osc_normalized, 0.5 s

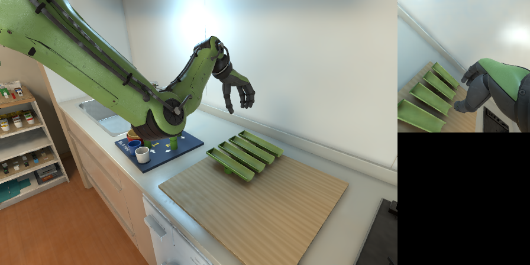R 570 -415 251, -10 -22 -97, 89 -46 1, 50, tips 15 14 124, 21 79 125, 4 79 125, -13 80 122. Base. Camera -118 -548 532, 81 33 -48, 37 -93 -3

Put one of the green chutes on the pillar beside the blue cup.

[0.004, 0.003, -0.288, 0.000, 0.000, 0.000, -0.04, 0.000, 0.000, 0.000, 0.000, 0.000, 0.000, 0.000, 0.000, 0.000, 0.000, 0.000, 0.000, 0.000, 0.000, 0.000]
